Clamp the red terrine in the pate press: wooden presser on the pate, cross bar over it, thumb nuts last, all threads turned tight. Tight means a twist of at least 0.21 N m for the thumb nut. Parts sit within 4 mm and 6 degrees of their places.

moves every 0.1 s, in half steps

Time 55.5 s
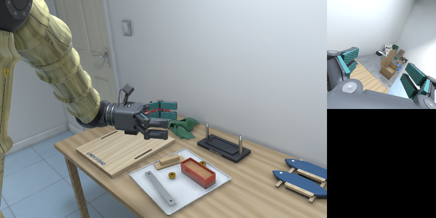C525 R498579409597507479479493402112e448496331

hold
R500496500
R500484500e500484500
R500468500e499468502
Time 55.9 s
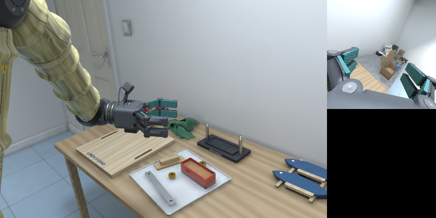C525 R498576409597507479479493402112e448495331

R498454499e500456500
R498448501e500454494
R500448500e499456496
R500454500e499456498
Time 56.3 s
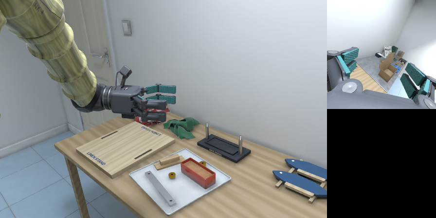C525 R498565409597507478479493402112e448485330

R500458500e499458502
R500458500e499458502
R500458500e500458500
R500460500e500460500
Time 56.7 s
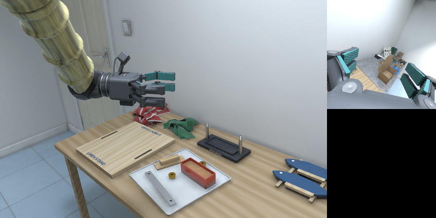C525 R498556409597507479479493402112e447476330

R499462502e501460502
R499470502e504462509
R498484499e504474509
hold
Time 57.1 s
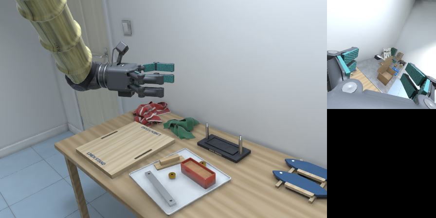C525 R498551409597507479479493402112e448468332

hold
hold
hold
hold
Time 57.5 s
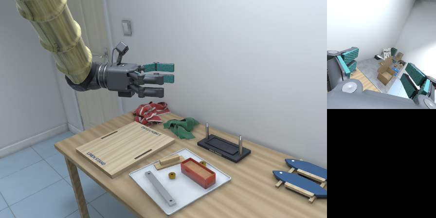C525 R498551409597507479479493402112e448468332

B505500500
B518500500
B533500500
R508504509 B546500500
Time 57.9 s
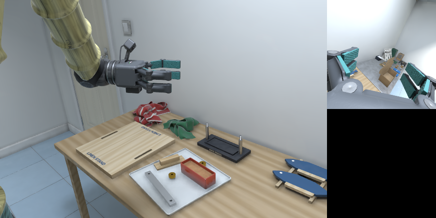C525 R505551416597507479479493402112e453468337

B554500500
B556500500
B553500500
B546500500
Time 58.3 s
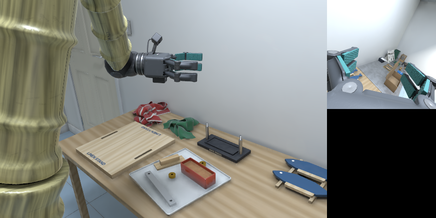C525 R519551431597507479479493402112e469468353

B535500500
B519500500
hold
hold
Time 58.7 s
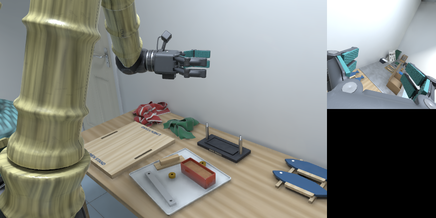C525 R525551438597507478479493403112e475468360

hold
hold
hold
hold
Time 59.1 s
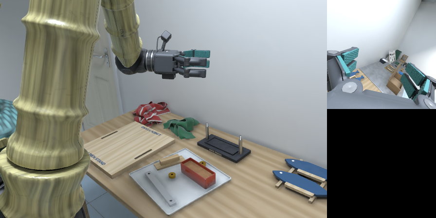C525 R526551438597507479479493402112e475468360

hold
hold
R501502504499498502470
R498514514498490508500
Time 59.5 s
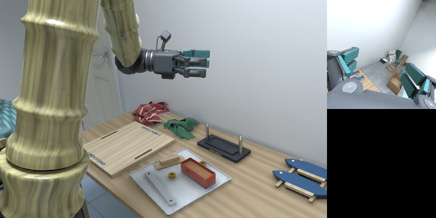C525 R525552439598508480480493402106e475468360

R497530526496480515500
R498540535493472519500
R500544537491470518500
R497546539491468518500e588530477
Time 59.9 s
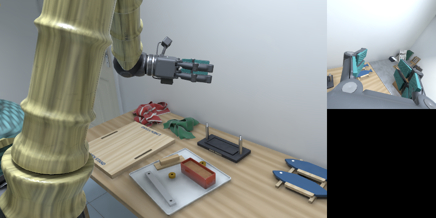C525 R525560446598520498501486401082e483470358

R497546539492468521500e604538472
R503548534492468521500e582534474
R499548533491466518500
R493546533489466516500
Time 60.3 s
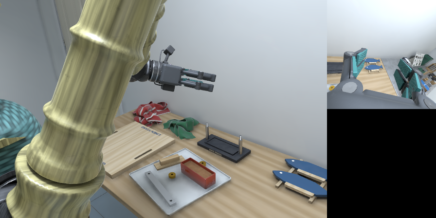C525 R524570454592534520527481406082e500477353

R495548532490466514500
R500554529490464514500
R499554525490464514500
R496552522490464514500
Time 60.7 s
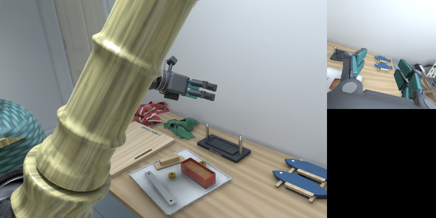C525 R524581460581544538552477417082e511483349

R496552522490464514500
R498554520490464512500
R499554518490464512500
R498556516488464511500
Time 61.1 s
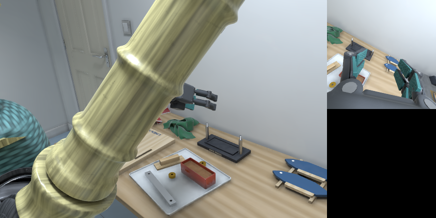C525 R524591464567553552570477433082e523491344

R496556513489464509500
R497556512491464510500
R497556512491464510500
R497556510491464508500
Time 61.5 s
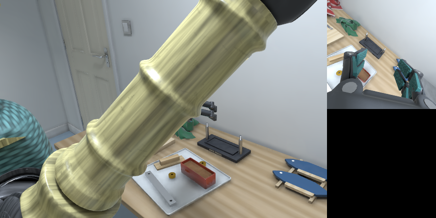C525 R523605467545562564588478458082e533500339

R497554510491462508500
R497554510491462508500
R497554510491464508500
R497556510491464508500
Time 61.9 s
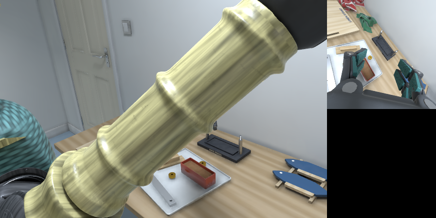C525 R522616469524568569597481485082e539507336

R497556512491462508500
R497554510491462508500
R497552510491464508500
R497554510491464508500
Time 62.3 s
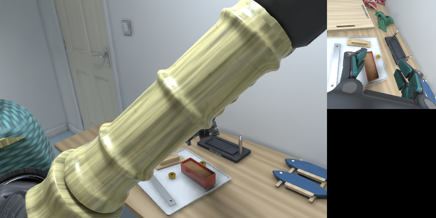C525 R522628471501573568598487513082e540508342

R497554510491464508500
R497554510494464507500
R495552509494464507500
R497554510493464509500
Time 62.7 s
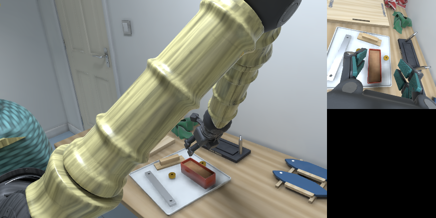C525 R521640473479576562591493540082e535505358

R497552510493464509500
R495548509493468509500
R496540505494474507500
R499524502497484503500
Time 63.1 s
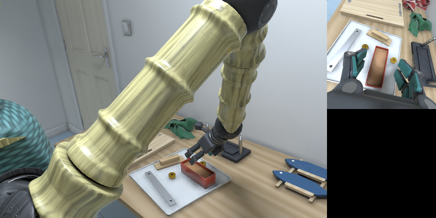C525 R521650475462577552581500559082e532508374

R499506502
hold
hold
hold
